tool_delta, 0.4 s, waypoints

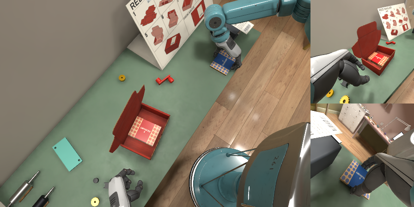R 294 756 447, 0 100 0, 81 0 -58, 73, tips 15 4 125, 21 91 126, 4 92 125. L -61 658 -21, 38 87 32, 65 -1 -76, 11, tips 15 -29 124, 15 -66 125, 6 -44 75. Base. Camera 770, 0 95 32, 100 0 0

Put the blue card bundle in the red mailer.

R500500495500500500485t501519499i500487500m500491500 L500500500500500500501t500500500i500500500m500500500 B500500500
